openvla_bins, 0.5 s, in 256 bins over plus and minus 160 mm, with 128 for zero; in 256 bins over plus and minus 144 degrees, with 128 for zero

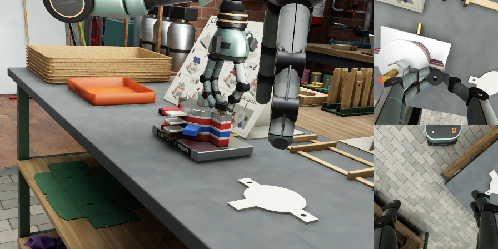R 80 -16 410, -9 96 26, 15 -25 96, 126, tips 0 -75 146, 12 74 147, -12 74 147. L 74 -46 947, -9 96 26, 66 25 -71, 22, tips 0 20 146, 12 -19 146, -12 -19 147. Base. Camera 317, 9 -96 -27

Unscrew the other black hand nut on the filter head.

128 128 128 128 128 128 255 128 128 128 128 128 128 128 128 128 128 128 128 130 110 123 57 128 137 130 128 122 128 128 122 129 128 128 128
